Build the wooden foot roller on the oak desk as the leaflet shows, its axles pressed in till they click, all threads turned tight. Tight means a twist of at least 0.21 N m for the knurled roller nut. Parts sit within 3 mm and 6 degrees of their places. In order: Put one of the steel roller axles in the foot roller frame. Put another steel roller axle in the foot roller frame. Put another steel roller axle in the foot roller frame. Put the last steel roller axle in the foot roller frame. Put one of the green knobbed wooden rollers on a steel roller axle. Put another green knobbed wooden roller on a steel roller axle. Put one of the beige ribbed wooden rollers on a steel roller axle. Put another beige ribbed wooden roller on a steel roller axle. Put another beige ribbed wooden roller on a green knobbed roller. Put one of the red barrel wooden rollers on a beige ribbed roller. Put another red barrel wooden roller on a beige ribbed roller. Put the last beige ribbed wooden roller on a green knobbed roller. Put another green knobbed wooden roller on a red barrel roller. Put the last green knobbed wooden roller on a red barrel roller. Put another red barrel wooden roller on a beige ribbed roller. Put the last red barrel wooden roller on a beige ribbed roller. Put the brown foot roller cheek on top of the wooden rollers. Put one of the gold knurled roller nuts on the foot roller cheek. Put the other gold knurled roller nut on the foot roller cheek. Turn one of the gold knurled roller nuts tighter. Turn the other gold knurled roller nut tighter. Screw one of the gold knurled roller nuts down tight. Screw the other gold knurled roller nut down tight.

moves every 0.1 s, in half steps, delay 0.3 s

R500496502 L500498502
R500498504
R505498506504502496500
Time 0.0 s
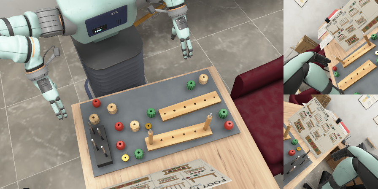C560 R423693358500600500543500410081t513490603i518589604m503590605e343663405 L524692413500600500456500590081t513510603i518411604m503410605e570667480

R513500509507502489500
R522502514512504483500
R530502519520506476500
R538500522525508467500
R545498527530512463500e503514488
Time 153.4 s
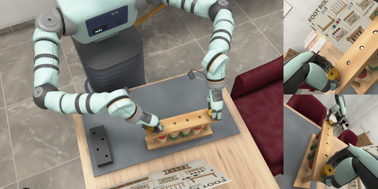C560 R496729351499600500595501469022t510522604i518556605m503557605e404703373 L552729365500600501493499600022t512476604i517440605m503443605e567696459

R498494500500592500500t500499500i500501500m500501500 L496496500498592500500t499500500i500499500m499499500
R496494500498548500500t500498500i500501500m500501500 L494496505500550500500t499501499i500498500m499498500
R496496502498514500500t500498500i500502500m500502500 L492496505t499501500i500497500m500497501
R496496502t500498500i500503500m500503500 Lt499501499i500497500m500496500
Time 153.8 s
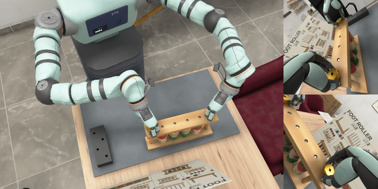C560 R496729351500600501541500409023t510522604i518557605m503557605e411695374 L553729364500600500569500572023t513477605i517440605m503443605e560700450

Rt500498500i500503500 Lt499501500i500499500
R498496502500496500500t501497500 L498496504500496498500i500501500
R498498502502458500500t502498500m500501500 L498496504500458498500i500502500
R498498502502416502500i499501500 L498496504502414498500
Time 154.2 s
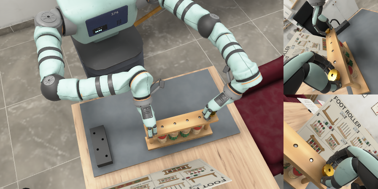C560 R496729351501600500520500402028t510519604i519559605m503560605e416692375 L552729364499600500583501556029t513480605i517437605m503440605e554698444

R496496502500396500500 L496496504500396500500t500502500
R494496501500390498500t501500500m500501500 L496496502498392500500
R496496498500390498500 L496498502498392500500t501502500i500499500m501500501
R498496498500392498500t501503500i500498500m500499500 L498498502498394500500t501497500i501502500m501501501
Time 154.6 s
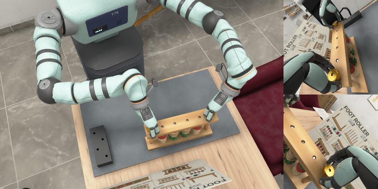C560 R496729351499600501550501413032t511517604i518561605m503561605e410696373 L553729364501600501561499580030t512481604i517439605m503438605e562700452

R498498500500392498500t501505500i500496500m501496500 L500498502498392502500t501495500i501504500m501504500
R498498500500392498500i500496500 L498496500498390502500t500495500m500505500
R500496502500392498500t500504500i500496500m500496500 L498496500500392500500t500496500i500505500m500505500
R500496504500402498500t500501500i500499500m500501500 L498494502500402498500t500496499i499502500m500500499
